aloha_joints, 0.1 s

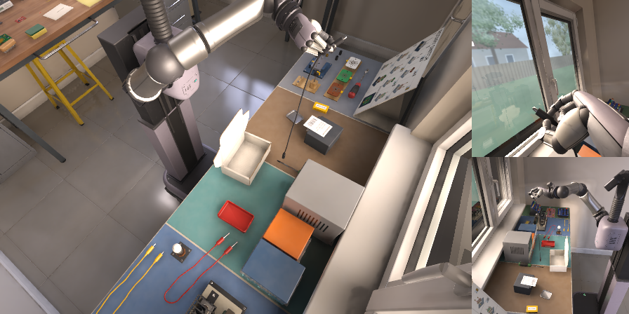R joints 136 11 81 79 59 88 -33, 586 42 600, 85 31 -42, 41 -90 16, 1, tips 14 29 90, 16 48 91, 6 38 53, -8 37 46. Torso joints 808. Base. Camera 705 -504 1003, -32 40 -86, 83 56 -4
[2.380, 0.194, 1.412, 1.381, 1.025, 1.537, -0.582, 0.01, 0.014, 0.029, 0.090, 0.016, 0.048, 0.091, 0.006, 0.038, 0.053, -0.008, 0.037, 0.046, 0.808, 0.000, 0.000, 0.000]

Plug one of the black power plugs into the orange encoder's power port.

[2.401, 0.246, 1.401, 1.397, 1.096, 1.614, -0.666, 0.00, 0.016, 0.033, 0.089, 0.016, 0.043, 0.089, 0.006, 0.038, 0.053, -0.008, 0.037, 0.046, 0.808, 0.000, 0.000, 0.000]
